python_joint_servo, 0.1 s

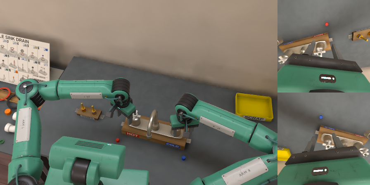R joints 120 64 -112 130 -77 87 -130, 430 -287 154, 1 -1 -100, -22 98 -1, 58. L joints 97 17 -87 105 -83 93 -129, 490 -24 151, 0 0 -100, 61 79 0, 58. Torso joints 572. Base. Camera -222 -188 1260, 61 8 -79, 9 -100 -3
right.servo_j([2.103, 1.124, -1.953, 2.266, -1.346, 1.513, -2.270])
right.gripper.move(0.058)
left.servo_j([1.690, 0.289, -1.522, 1.824, -1.441, 1.623, -2.253])
left.gripper.move(0.058)
torso.move(0.572)
base.move(0.000, 0.000, 0.000)

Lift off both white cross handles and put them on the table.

right.servo_j([2.061, 1.023, -1.910, 2.135, -1.326, 1.513, -2.509])
left.servo_j([1.695, 0.197, -1.507, 1.658, -1.443, 1.650, -2.534])
